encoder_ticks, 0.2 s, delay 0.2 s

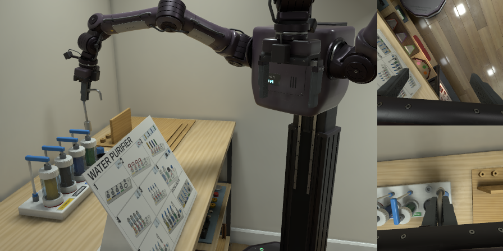R joints 119 13 111 64 64 32 61, 518 -619 1046, 12 -19 -98, -83 -56 1, 9. L joints 157 29 -139 99 -78 53 140, 462 221 1178, 0 0 -100, 0 100 0, 110. Torso joints 709. Base. Camera 1113 620 1363, -64 -70 -32, -73 68 -2
3404,2201,3307,2776,2772,2416,2747,9,3839,2380,469,3176,1156,2649,3639,110,709,0,0,2048

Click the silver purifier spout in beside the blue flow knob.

3344,2192,3376,2726,2733,2410,2804,0,3841,2382,469,3178,1155,2648,3639,110,709,0,0,2048
